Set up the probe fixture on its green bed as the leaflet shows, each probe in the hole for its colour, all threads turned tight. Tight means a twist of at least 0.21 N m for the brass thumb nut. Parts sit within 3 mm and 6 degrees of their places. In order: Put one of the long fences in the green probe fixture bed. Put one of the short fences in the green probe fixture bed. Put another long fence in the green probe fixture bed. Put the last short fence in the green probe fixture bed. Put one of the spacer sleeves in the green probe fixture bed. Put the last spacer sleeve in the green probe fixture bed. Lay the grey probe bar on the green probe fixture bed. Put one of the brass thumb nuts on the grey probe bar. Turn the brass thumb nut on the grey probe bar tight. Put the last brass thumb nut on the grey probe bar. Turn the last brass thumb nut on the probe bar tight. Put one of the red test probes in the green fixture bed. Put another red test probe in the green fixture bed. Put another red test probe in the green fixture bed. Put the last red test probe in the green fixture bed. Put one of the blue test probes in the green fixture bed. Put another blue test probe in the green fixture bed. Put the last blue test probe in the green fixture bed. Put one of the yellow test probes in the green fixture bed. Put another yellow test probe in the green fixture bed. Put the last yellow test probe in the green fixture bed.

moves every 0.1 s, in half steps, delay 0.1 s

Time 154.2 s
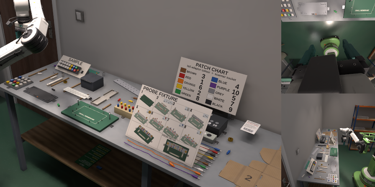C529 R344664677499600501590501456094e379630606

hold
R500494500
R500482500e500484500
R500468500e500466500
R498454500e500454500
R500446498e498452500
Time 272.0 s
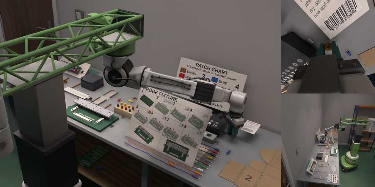C529 R629756607501600500540500408026e570660554

R499392498e500432480
R499392498e496426485
R499390498
R500390500
R500390500
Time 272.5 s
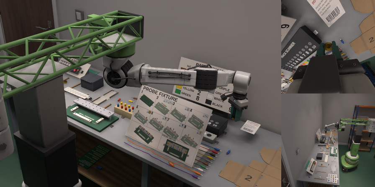C529 R629727607500600500540500409026e568642549

R500392500e492440496
R500394500e490436500
R500394500e490442503
R499402498e488450504
R500418500
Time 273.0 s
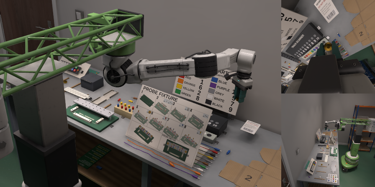C529 R629699607500600500540500409026e565627549

R500444500
R500472500
hold
hold
hold
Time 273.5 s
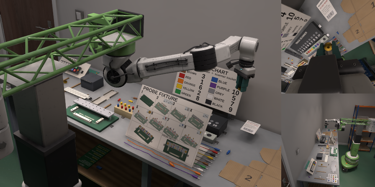C529 R629689606500600500540500408026e565624549

hold
hold
R500500500
hold
R500500500
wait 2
B500501500
B498505500
B496510500
B494516500
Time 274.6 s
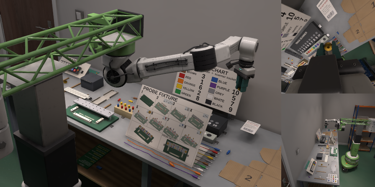C529 R628689607500600500540500408026e562624550

B493521500
B491527500
B489532501
B488536501
B487539500
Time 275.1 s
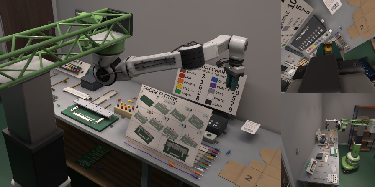C529 R613689612500600500541500409026e547624555

B485543500
B483547500
B483551501
B482553501
B481555500
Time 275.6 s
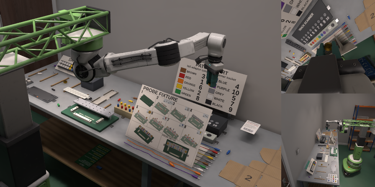C529 R584689621500600500541500409026e520624563

B481556500
B480557501
B480557501
B480557500
R500500500 B481556500
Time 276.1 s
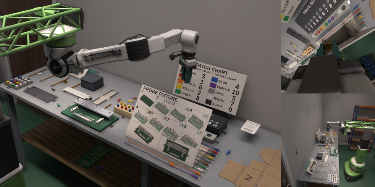C529 R553689631500600500541500409026e489624573

B481555501
B482553501
B482551500
B483548500
B485545501
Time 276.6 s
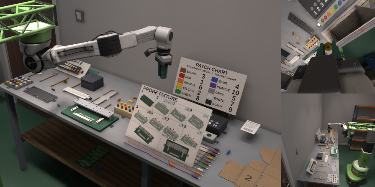C529 R526689639500600500541500409026e460624582

B486542501
B487537500
B489533500
B490528500
B492523500
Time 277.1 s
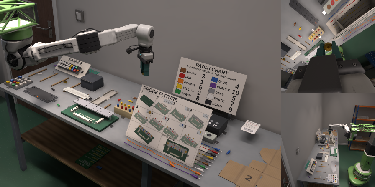C529 R505689646500600500541500409026e440624588

B494518501
B496512500
B498506500
hold
hold
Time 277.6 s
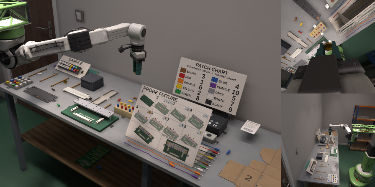C529 R498689648500600500541500409026e434624590

hold
R487516499500480500500
R472538498500458500500
R456560497500436500500e497528462
R447570499500418500500e496532461
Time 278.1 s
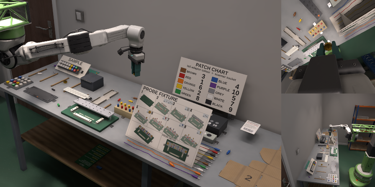C529 R494695648500600500559500419026e434627585

R442578498500410500500e496538461
R440580499500408500500e496542464
R439582497500408500500e495542466
R439582497500408500500e496544471
R442580498500408500500e496544474
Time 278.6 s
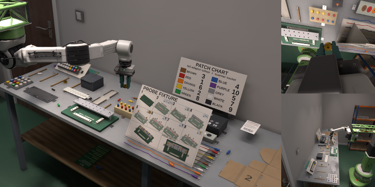C529 R479716647500600500599500488026e433638576

R442582498500408500500e496546478
R440582499500408500500e497540485
R442584498500410500500e497540490
R449588498500424500500e499548491
R462588498500440500500
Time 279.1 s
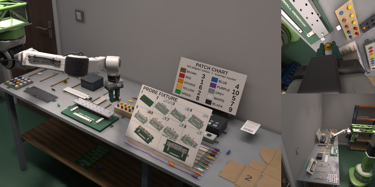C529 R462740647500600500572500570026e432650572

R477580499500464500500
R490558500500484500500
R497520500
R500490500502498499500
R500484500
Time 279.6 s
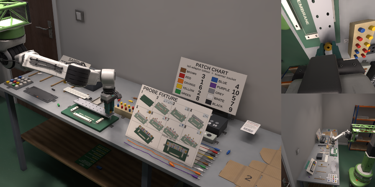C529 R459752647500600500559500581026e432657573

R500492500500500500500
R500498500
hold
hold
hold
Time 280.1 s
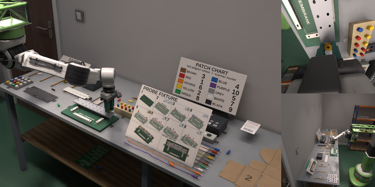C529 R459751647500600501558500581026e432656573

hold
R500508500
R501516502
R501518502e503506508
R500516500
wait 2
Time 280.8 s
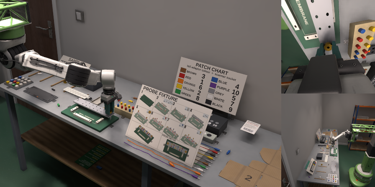C529 R459755647500600501558500581026e433658574

hold
R499500498500544500500
R499500498500590500500
R499500498500610500500e492528489
R498500501500612500500
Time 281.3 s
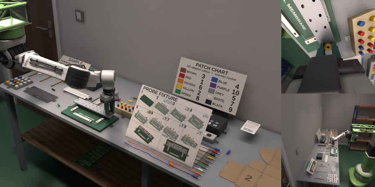C529 R459755647500600500586500551025e432662572

R498500501500612500500
R498500501501612502500e490534493
R498500501501610502500
R500500500500610500500
R501500502501612502500e488534494
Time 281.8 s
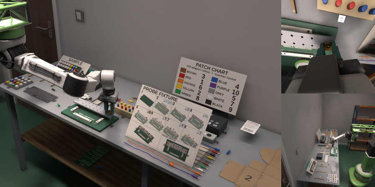C529 R459755647500600500589500454025e429672570

R501500502503612500500
R501500502502612499500
R501500502502612499500e486540498
R501500502503612500500
R502500503502610499500e484540502
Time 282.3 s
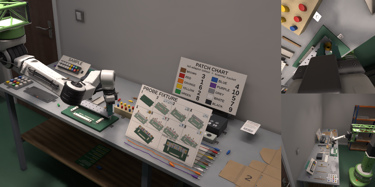C529 R459755647500600500508500400025e425682569

R504500502502610499500
R504500502502610499500e482542503
R504500502502612499500
R504498502502612499500e480544507
R504498499502612499500
